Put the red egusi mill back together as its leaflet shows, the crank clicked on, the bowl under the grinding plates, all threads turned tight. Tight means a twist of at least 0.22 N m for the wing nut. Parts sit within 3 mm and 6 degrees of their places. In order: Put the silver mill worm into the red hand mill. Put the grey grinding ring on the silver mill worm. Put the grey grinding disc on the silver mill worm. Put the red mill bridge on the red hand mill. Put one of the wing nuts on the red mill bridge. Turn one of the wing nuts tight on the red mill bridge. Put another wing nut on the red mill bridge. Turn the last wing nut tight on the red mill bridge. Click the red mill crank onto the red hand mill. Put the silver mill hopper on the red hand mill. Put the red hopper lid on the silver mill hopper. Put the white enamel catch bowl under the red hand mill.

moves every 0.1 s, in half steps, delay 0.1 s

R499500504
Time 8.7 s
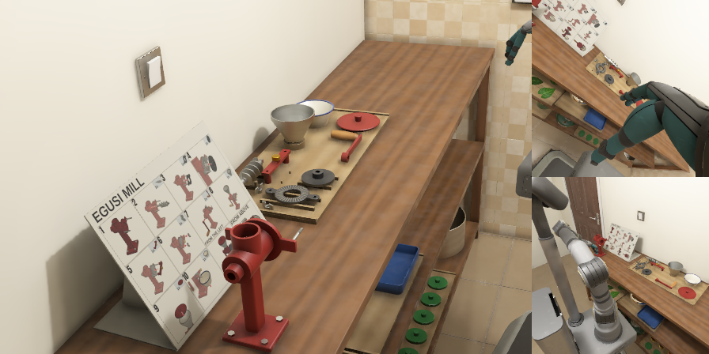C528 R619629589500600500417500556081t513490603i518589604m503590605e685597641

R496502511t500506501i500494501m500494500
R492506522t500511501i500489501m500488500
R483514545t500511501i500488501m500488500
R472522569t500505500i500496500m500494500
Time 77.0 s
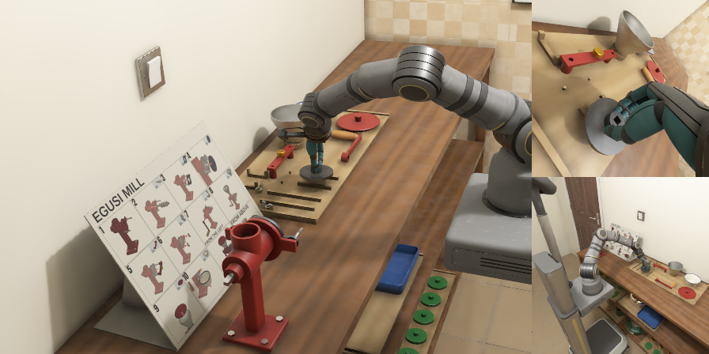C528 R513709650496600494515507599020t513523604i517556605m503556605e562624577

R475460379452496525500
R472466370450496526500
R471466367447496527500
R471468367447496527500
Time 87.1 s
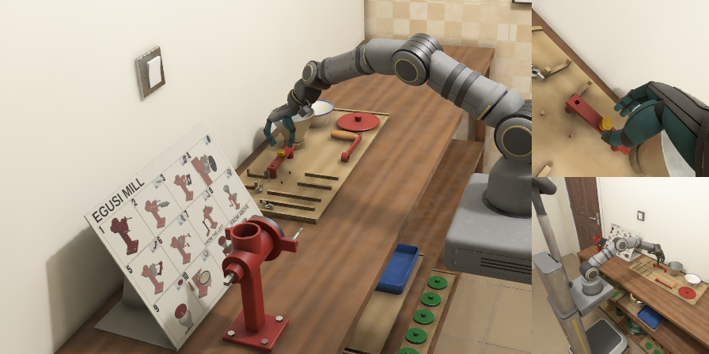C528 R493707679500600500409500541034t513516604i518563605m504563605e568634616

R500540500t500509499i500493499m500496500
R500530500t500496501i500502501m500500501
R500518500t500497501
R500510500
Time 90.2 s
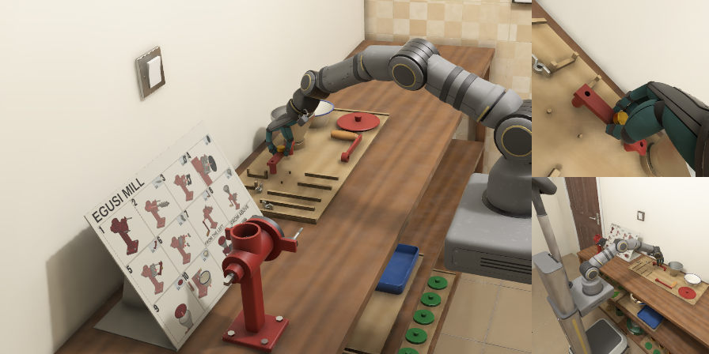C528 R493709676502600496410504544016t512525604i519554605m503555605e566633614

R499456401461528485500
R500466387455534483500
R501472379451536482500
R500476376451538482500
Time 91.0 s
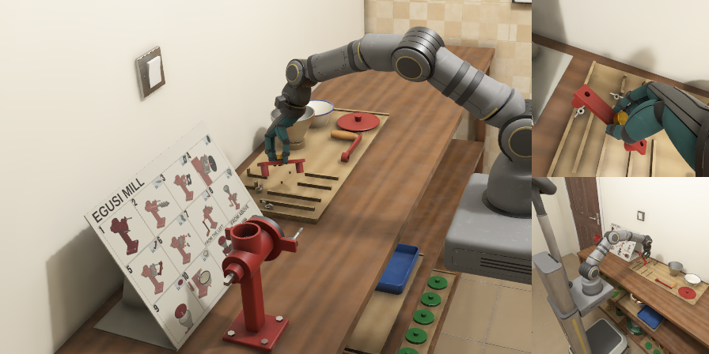C528 R493698635507582443437548562016t512525604i519554605m503555605e565623598

R501476377449536481500
R504476375450536479500
R505478374452536480500
R503478373451536482500
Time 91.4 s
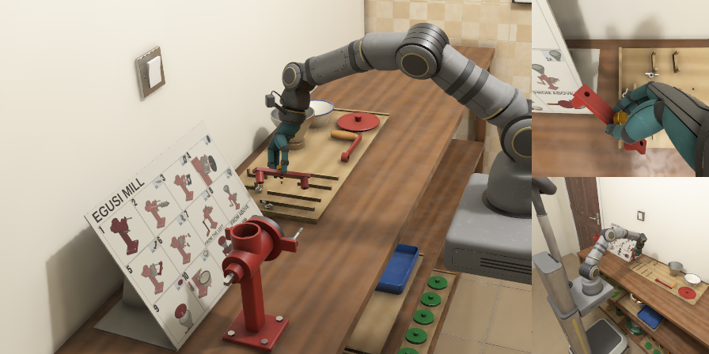C528 R492694615501564423455569557016t512525604i519554605m504555605e566621594

R503478373451536482500
R505478374449536481500
R505478374449536481500
R505478374451536482500
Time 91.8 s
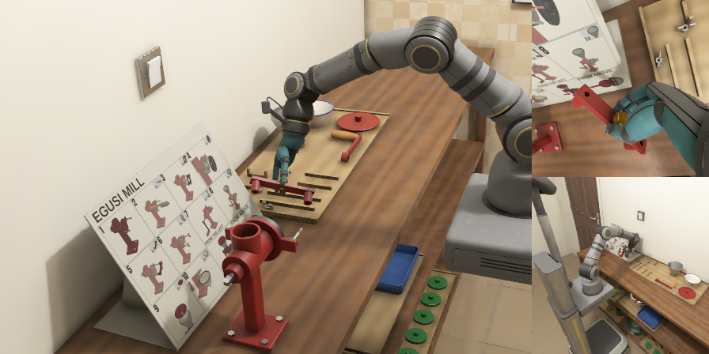C528 R493689589486536408477589539016t512525604i519554605m504555605e570615588

R505478374451536482500t505526489i498483493e522476470
R505480378453534482500
R505482391457532484500
R505484414466526487500
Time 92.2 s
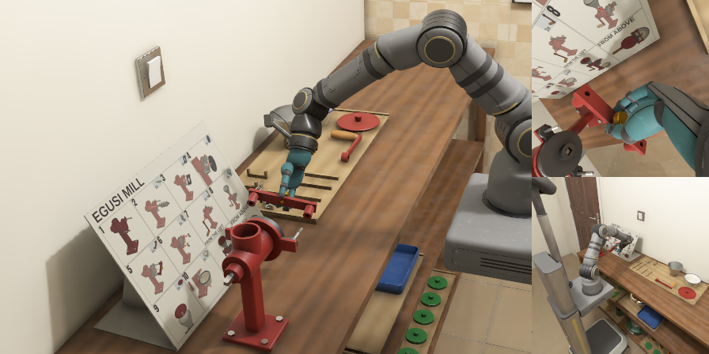C528 R493685569470514406492598517016t513525604i519554605m504555605e573612584

R504486439476518491500
R503492463485510494500
hold
hold
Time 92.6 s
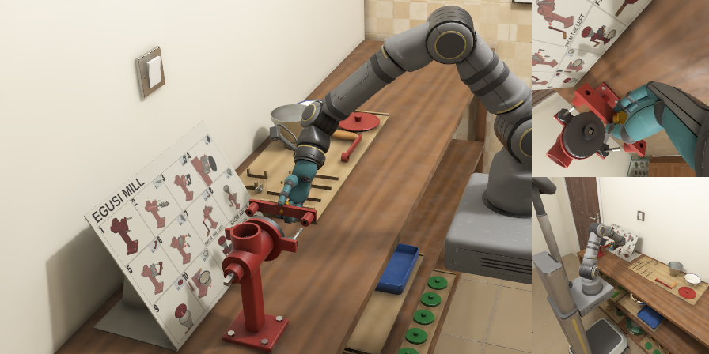C528 R493683556458500409500600500016t514525604i519554605m504554605e576609582

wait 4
R501496503
hold
hold
hold
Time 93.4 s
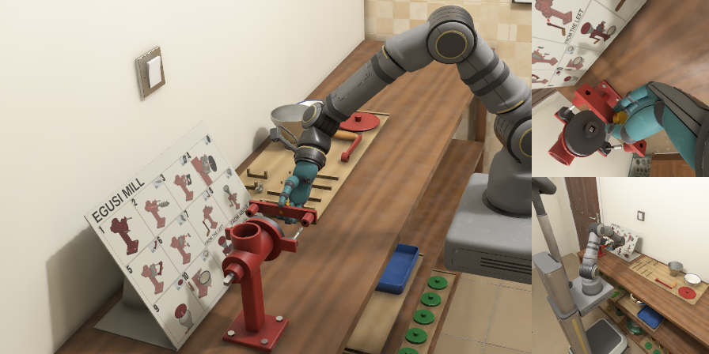C528 R493682556458500409500600500016t514525604i519554605m504554605e576609582

hold
R499500497
R496500494
R493500489
R493498489502500501500
R493498489
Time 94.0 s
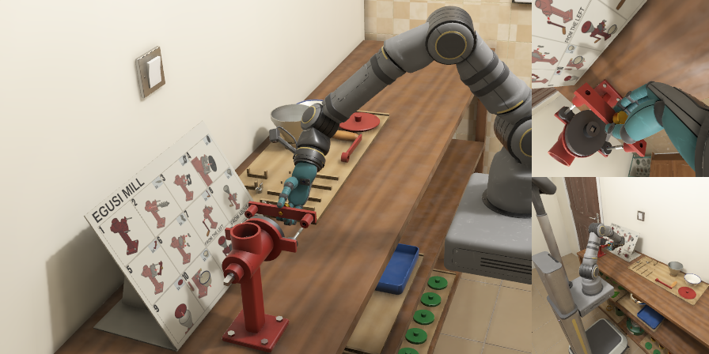C528 R492683554459500409500600500016t514525604i519554605m504554605e576610581

R495498490
R496498488
R496498488
R496498488
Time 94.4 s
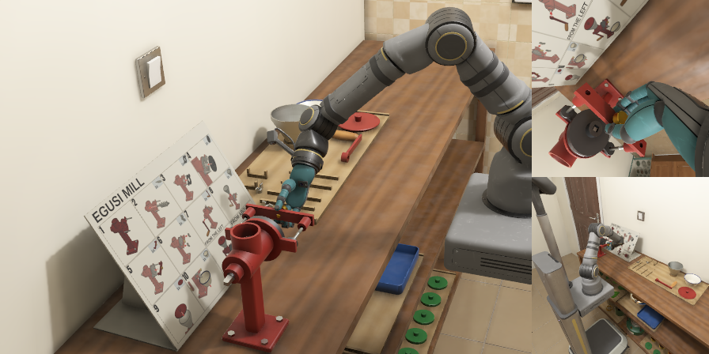C528 R491683552459500409500600501016t514525604i519554605m504554605e575610580

R493498489
R493498489
R493498489
R495498490
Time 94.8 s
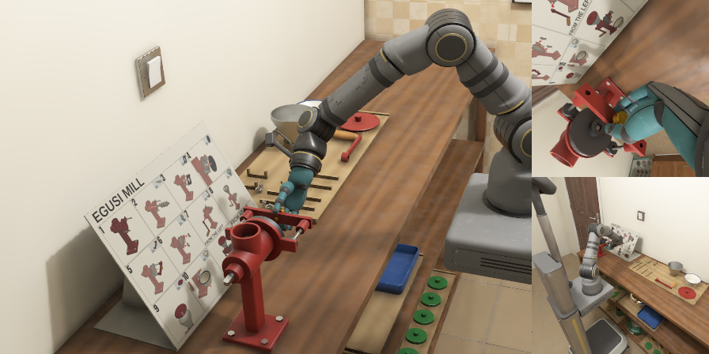C528 R490683550459501409500600501016t514525604i519554605m504554605e575610580

hold
R499500497
R498500499
R498498499
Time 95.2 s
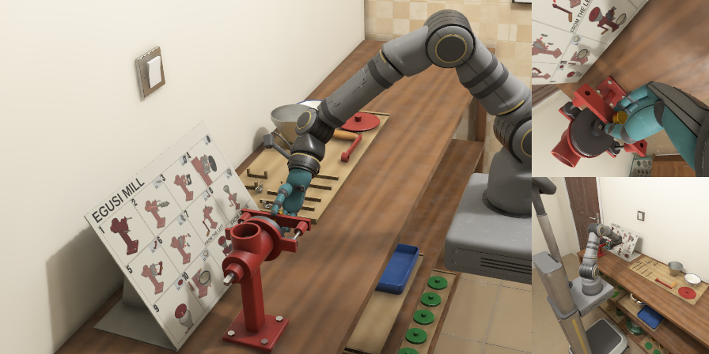C528 R489683549459500409500600501016t514525604i519554605m504554605e575611579

hold
R500496500
R502496501
R503498499
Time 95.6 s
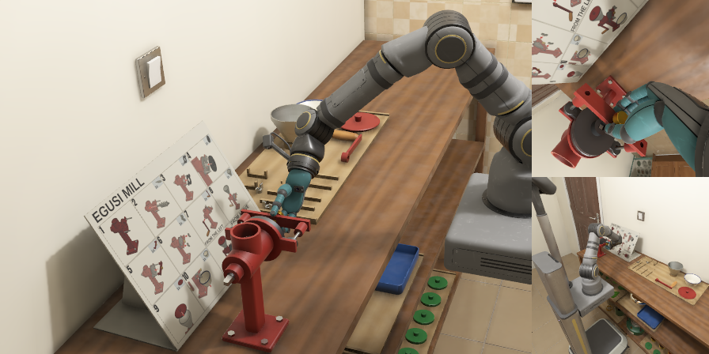C528 R489683548459501409500600501016t514525604i518554605m504554605e575611579

hold
R498500499t502526489i498482493
R497500497500498500500
R496500494
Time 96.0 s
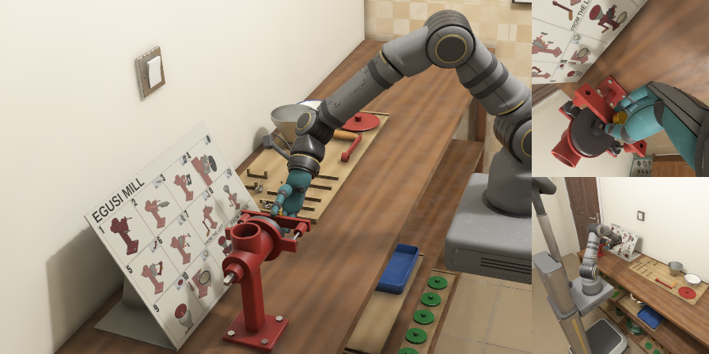C528 R489683548459501409500600501016t513525604i517554605m504554605e574611579

R495498490
R493496489
R494496487
R495498490
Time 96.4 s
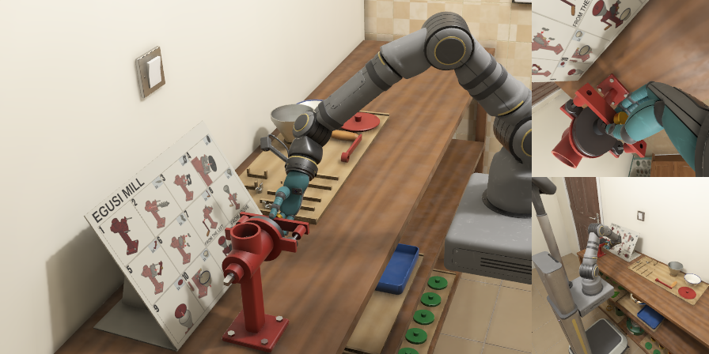C528 R488683546459501409500600501016t513526604i516554605m504554605e574611579

R495498490
R495498490
R493498489
R493498489
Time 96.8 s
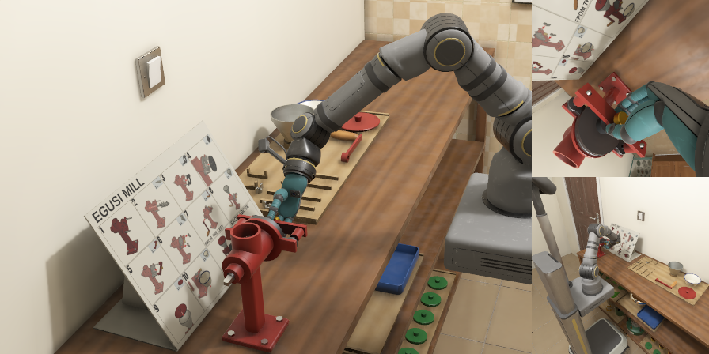C528 R487683543459501409500600501016t513526604i516554605m504554605e573612578

R495498490
R498498493
hold
R500498500
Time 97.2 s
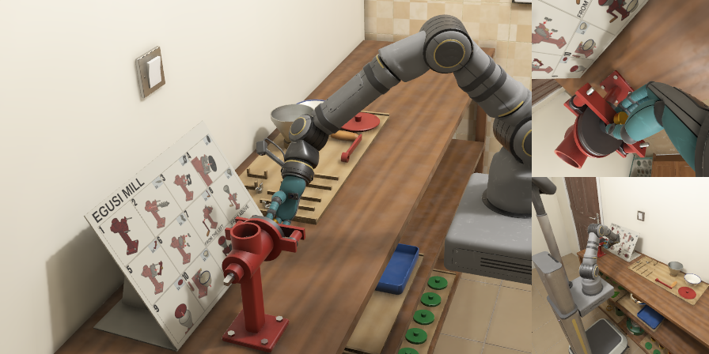C528 R486683541459501409500600501016t513526604i516554605m504554605e573612577

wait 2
Rt502516495i501489497m500494498
Rt500503500i500498500m500499500
Rt500499500i500501500m500501500
Rt500498500i499501500m500501500
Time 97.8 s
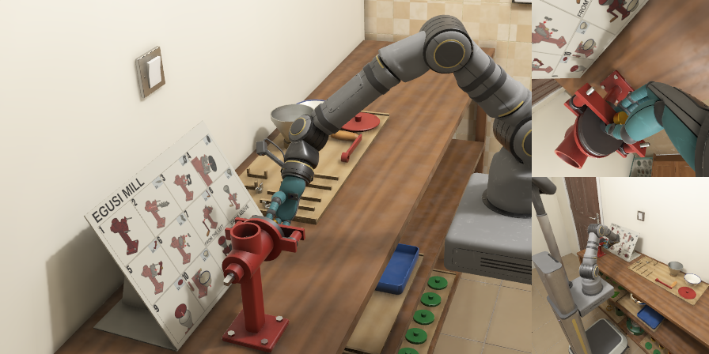C528 R486683541459501409500600501018t513525604i517555605m503555606e573612577

Rt500498499i499501499m500502499
Rt500497499i499502499m500502499
Rt500493500i500507500m500507500
Ri501508500m500506500
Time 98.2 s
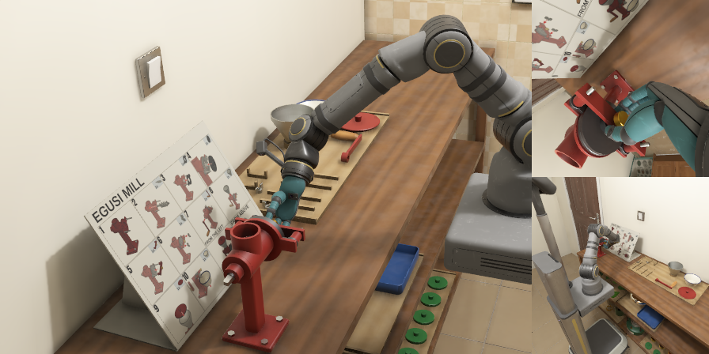C528 R486683541459501409500600501023t512522604i516558605m503558605e573612577

Ri502505500m500504500
Ri502500500
hold
hold
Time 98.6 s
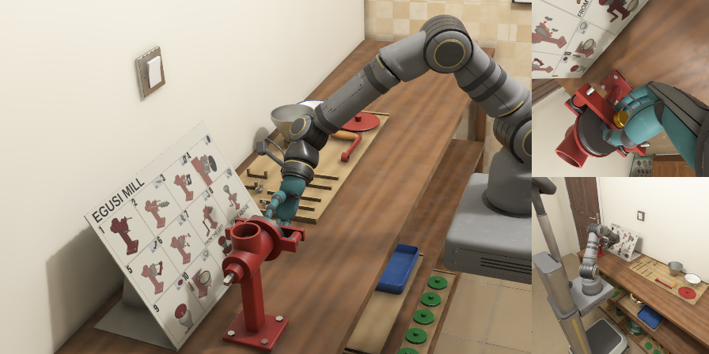C528 R486683541459501409500600501034t512517604i518563605m503563605e573612577

R501498503
R504498508
R508498518
R514498535501498503500
R517496551504494506500
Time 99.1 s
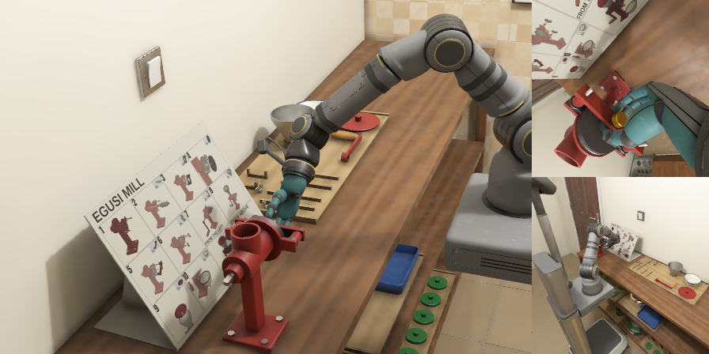C528 R487683543459501409500600501034t512517604i518562605m503563605e573612578

R518492566508486512500
R513488573515478516500
R506484575521468523500
R499482572527462530500
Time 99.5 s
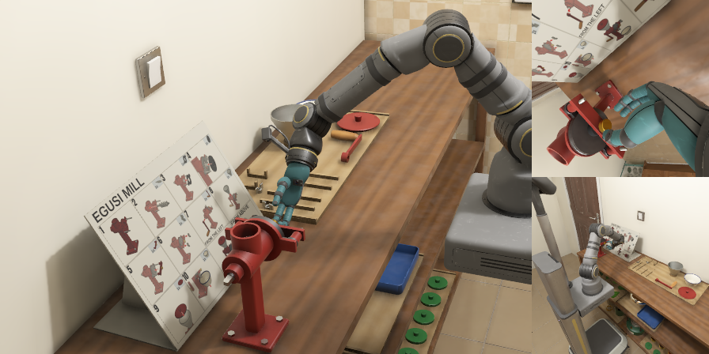C528 R490681556470505405490599508034t512517604i518562605m503563605e574611582

R494484568530456535500e484514513
R491486565530456535500e482518513
R491492563530454535500e480520514
R489494562530454535500
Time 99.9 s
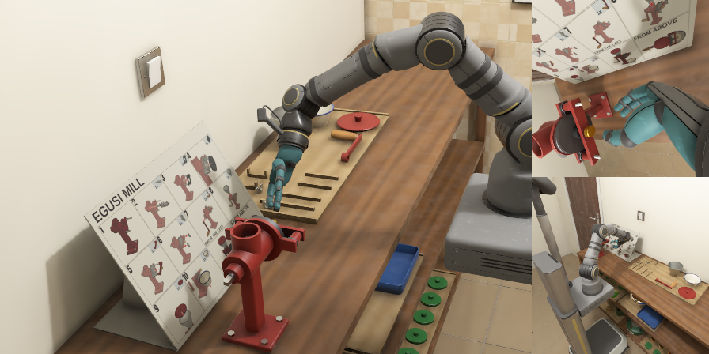C528 R489679567494519402466592520034t512517604i518562605m503563605e571614585

R491500563532454535500
R489504562531456537500
R491508563531456537500
R492510561532456535500
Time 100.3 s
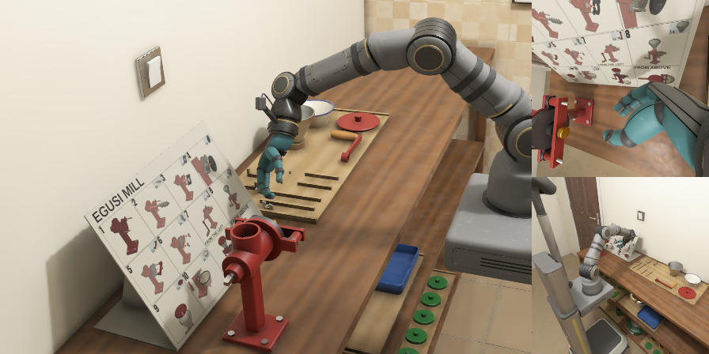C528 R488680578514538409441577523034t512517604i518562605m503563605e568617588

R493512559532454535500
R493512559530454535500
R493512559530454535500
R495512560530456535500
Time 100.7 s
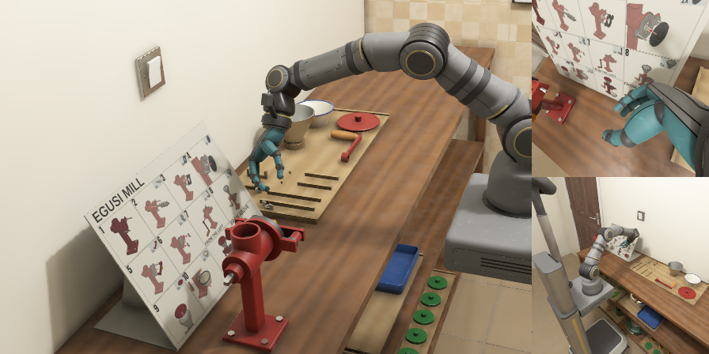C528 R487683589528559424420558516034t512517604i518562605m503563605e566621592

R495514558532456535500
R495516558531456537500
R495516558531454537500
R495518558532454535500
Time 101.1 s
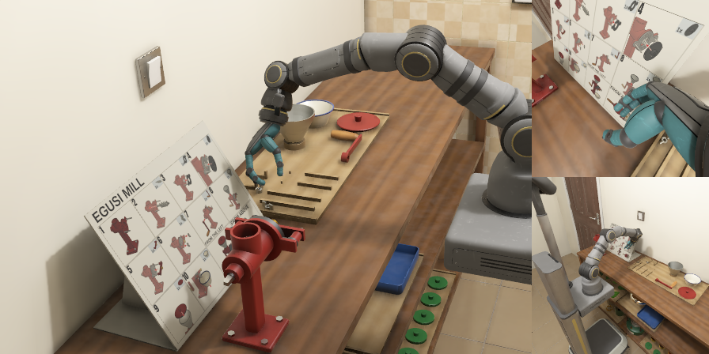C528 R486686599531576442408540504034t512517604i518562605m503563605e565622594

R496520556532454535500
R497526559532456535500
R497532559532456535500
R499538559532456535500
